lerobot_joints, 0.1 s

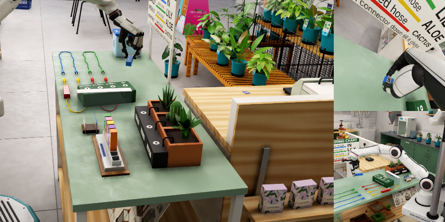R joints -11 46 61 -54 65 45, 842 53 115, -6 -7 -100, 80 -60 0, 8, tips 21 46 176, 22 86 178, 9 64 89, -14 61 80, -31 59 72. Torso joints 505. Base. Camera -230 -1730 773, 54 73 -41, 82 -56 7
{"j1.pos": -11.1, "j2.pos": 46.3, "j3.pos": 60.6, "j4.pos": -54.5, "j5.pos": 65.0, "j6.pos": 45.0, "grip.pos": 6, "thumb_x.pos": 21.4, "thumb_y.pos": 45.5, "thumb_z.pos": 176.2, "index_x.pos": 22.0, "index_y.pos": 86.3, "index_z.pos": 178.0, "middle_x.pos": 8.9, "middle_y.pos": 63.9, "middle_z.pos": 88.9, "ring_x.pos": -14.2, "ring_y.pos": 61.4, "ring_z.pos": 79.6, "little_x.pos": -31.0, "little_y.pos": 59.4, "little_z.pos": 72.4, "t1.pos": 505.0, "forward.pos": 0.0, "left.pos": 0.0, "turn_left.pos": 0.0}

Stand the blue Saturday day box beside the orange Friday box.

{"j1.pos": -11.1, "j2.pos": 46.5, "j3.pos": 60.5, "j4.pos": -54.4, "j5.pos": 64.8, "j6.pos": 45.1, "grip.pos": 0, "thumb_x.pos": 24.4, "thumb_y.pos": 71.3, "thumb_z.pos": 167.5, "index_x.pos": 26.1, "index_y.pos": 61.8, "index_z.pos": 169.2, "middle_x.pos": 8.7, "middle_y.pos": 63.9, "middle_z.pos": 88.8, "ring_x.pos": -14.4, "ring_y.pos": 61.8, "ring_z.pos": 79.1, "little_x.pos": -30.3, "little_y.pos": 59.0, "little_z.pos": 72.7, "t1.pos": 505.0, "forward.pos": -44.5, "left.pos": -26.2, "turn_left.pos": 0.0}
